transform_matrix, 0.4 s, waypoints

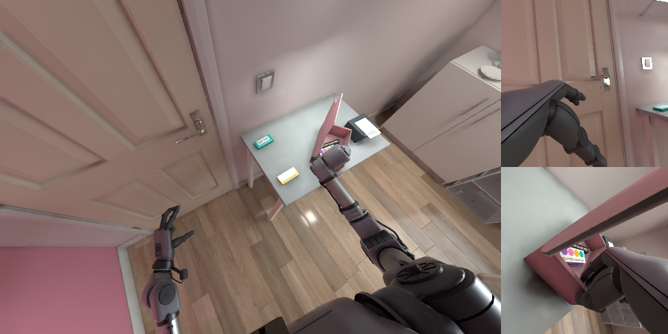R 387 -542 68, -27 -26 -93, 68 -73 0, 10, tips 15 33 124, 21 57 125, 5 58 125, -11 40 66, -27 38 59. L 401 174 113, 55 -56 -62, -79 -13 -59, 96, tips 15 12 123, 26 -105 124, 5 -106 125, -11 -40 66, -27 -38 60. Base. Camera 216 -25 783, 39 -17 -90, -41 -91 0
right matrix: 0.676 0.683 -0.275 0.387 0.633 -0.730 -0.258 -0.542 -0.377 0.001 -0.926 0.068; gripper: 0.010; thumb: 0.015 0.033 0.124; index: 0.021 0.057 0.125; middle: 0.005 0.058 0.125; ring: -0.011 0.040 0.066; little: -0.027 0.038 0.059
left matrix: -0.252 -0.795 0.552 0.401 -0.820 -0.128 -0.558 0.174 0.515 -0.593 -0.619 0.113; gripper: 0.096; thumb: 0.015 0.012 0.123; index: 0.026 -0.105 0.124; middle: 0.005 -0.106 0.125; ring: -0.011 -0.040 0.066; little: -0.027 -0.038 0.060
base: 0.000 0.000 0.000

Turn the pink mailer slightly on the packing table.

right matrix: 0.676 0.685 -0.273 0.387 0.634 -0.729 -0.258 -0.542 -0.375 0.001 -0.927 0.068; gripper: 0.000; thumb: 0.016 0.046 0.121; index: 0.021 0.051 0.124; middle: 0.005 0.051 0.123; ring: -0.011 0.040 0.064; little: -0.027 0.038 0.058
left little: -0.027 -0.037 0.060
